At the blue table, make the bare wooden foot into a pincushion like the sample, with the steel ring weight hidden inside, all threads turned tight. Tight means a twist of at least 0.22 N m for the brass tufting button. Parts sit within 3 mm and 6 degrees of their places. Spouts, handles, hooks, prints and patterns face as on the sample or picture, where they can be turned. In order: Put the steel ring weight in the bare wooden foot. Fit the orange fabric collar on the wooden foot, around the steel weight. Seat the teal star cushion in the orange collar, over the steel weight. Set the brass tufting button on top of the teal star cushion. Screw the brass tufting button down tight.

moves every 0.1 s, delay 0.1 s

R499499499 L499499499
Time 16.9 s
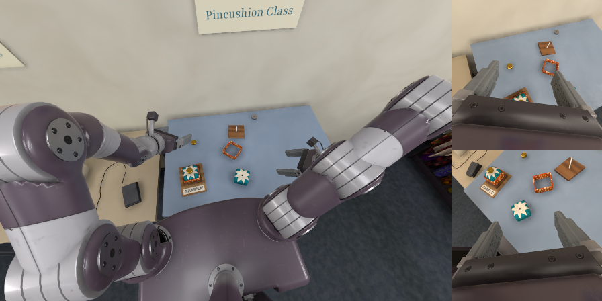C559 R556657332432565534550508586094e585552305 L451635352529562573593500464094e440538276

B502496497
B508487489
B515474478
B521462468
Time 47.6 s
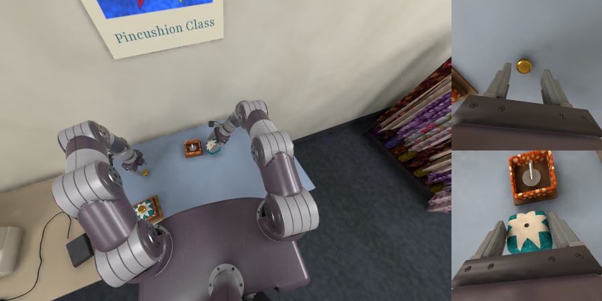C560 R477704382442580487478501598076e521603348 L387707344500600501514499599054e407589312

R507505501501500494500
R506505501501501495500
R505505500501501496500
R505504500501500496500
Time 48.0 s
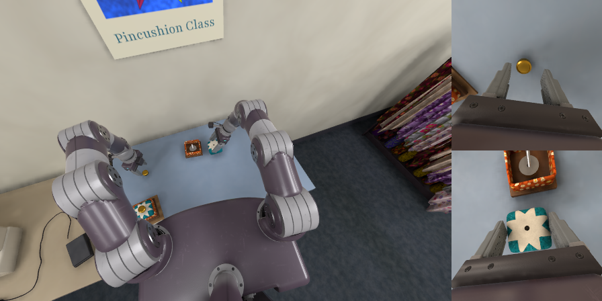C560 R479706383448585488479501598076e520603348 L387707344500600501514499599054e407589312

R504503500501500496500
R504503499501500497500
hold
R501500499500500499510
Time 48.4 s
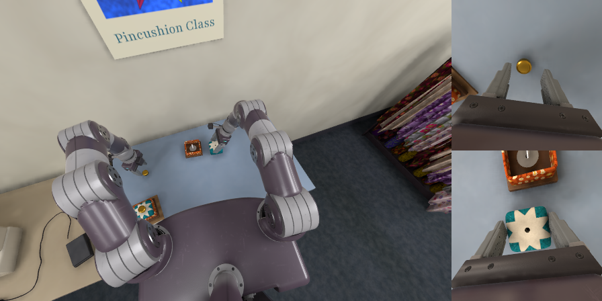C560 R481708383452587489479501598076e520603348 L387707344501600501514499599054e407589312

hold
hold
hold
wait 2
R501498499501500501500
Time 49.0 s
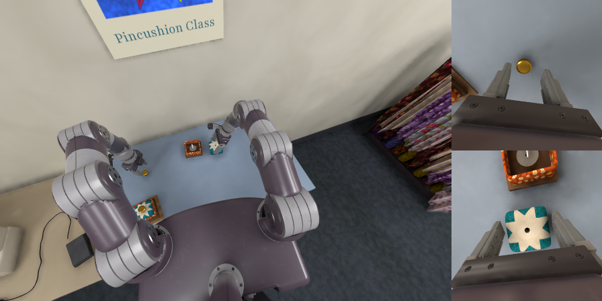C560 R481708383452587489479501598086e519603348 L387707344501600501514499599054e407589312

R501497499501500501460
R501498499501501500460
R501499499501501500460
R501499499500500500490
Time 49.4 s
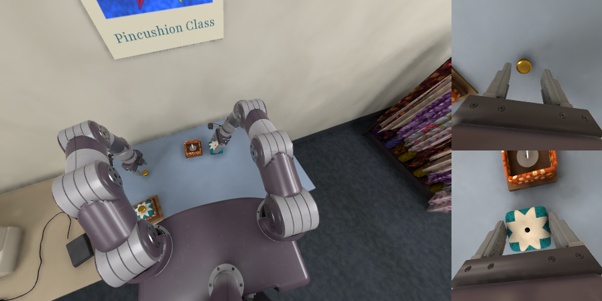C560 R481707383452587490480500598075e519602348 L387707344500600501514499599054e407589312

R501499499500500500490
R501499499500500500490
hold
hold
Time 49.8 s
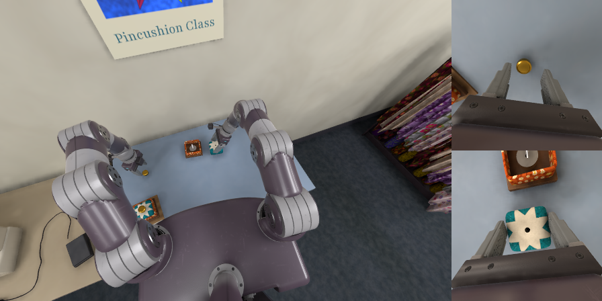C560 R481707383452587490480500598075e519602348 L387707344501600501514499599054e407589312

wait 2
R499486500
R497472500
R493461499
R486458499500499500500
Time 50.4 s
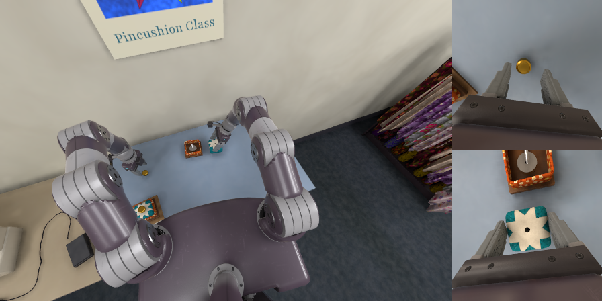C560 R480700383452587491480500598075e519593346 L387707344500600501514499599054e407589312

R473467501
R463481502
R465492502
R474497501
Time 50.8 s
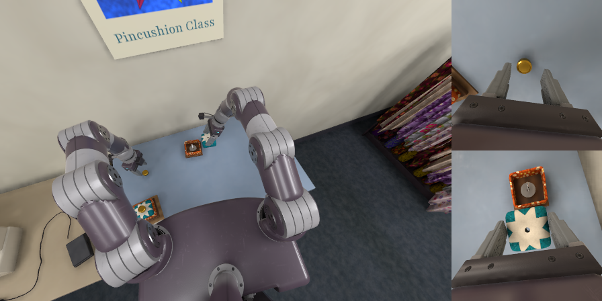C560 R466688384453587490479500598075e511589344 L387707344501600501514499599054e408589312

R486499500
hold
hold
hold
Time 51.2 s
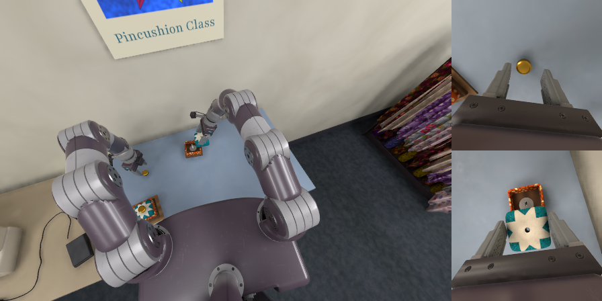C560 R462688384452587490479500598075e509590344 L387707344500600501514499599054e407589312

R489500497
R477500494
R471500493
R471501493
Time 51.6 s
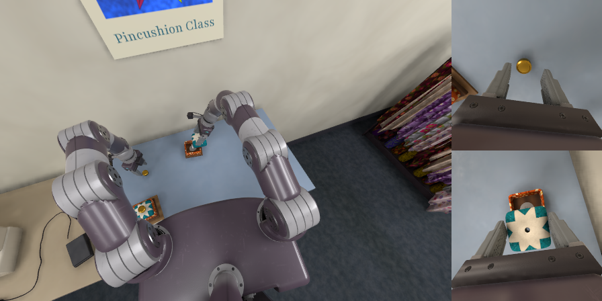C560 R456689383452587490479500598075e504592342 L387707344500600501514499599054e407589312

R479507494
R489511497
R497508499500500501500
hold
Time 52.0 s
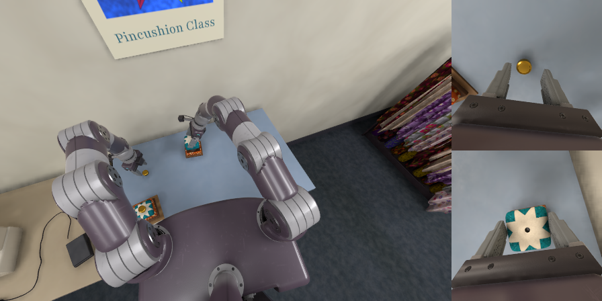C560 R448692381452587490479500598075e501597341 L387707344501600501514499599054e408589312

hold
hold
hold
R501501499
R501503499
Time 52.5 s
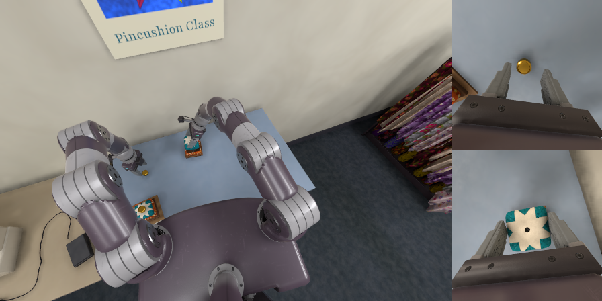C560 R448693381452587490479500598075e501598341 L387707344501600501514499599054e408589312

R502504499
R502504499
R501504499
R501504499
